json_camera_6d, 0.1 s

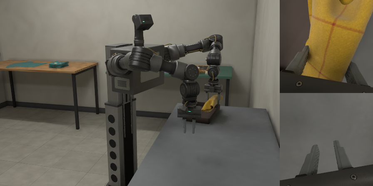R 240 183 1458, 2 97 26, -98 -3 20, 30. L 487 60 1995, 3 97 26, 88 9 -46, 63. Base. Camera 1487, -2 -97 -26
{"right": {"position": [0.240, 0.183, 1.458], "rotation": [-0.198, 0.256, -0.946, -0.980, -0.028, 0.198], "gripper": 0.030}, "left": {"position": [0.487, 0.060, 1.995], "rotation": [0.465, -0.239, 0.852, 0.885, 0.094, -0.456], "gripper": 0.063}, "base": [0.000, 0.000, 0.000]}

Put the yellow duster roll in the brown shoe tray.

{"right": {"position": [0.239, 0.183, 1.458], "rotation": [-0.198, 0.256, -0.946, -0.980, -0.028, 0.198], "gripper": 0.030}, "left": {"position": [0.487, 0.060, 1.995], "rotation": [0.465, -0.238, 0.853, 0.885, 0.094, -0.457], "gripper": 0.054}, "base": [-0.009, 0.000, 0.014]}
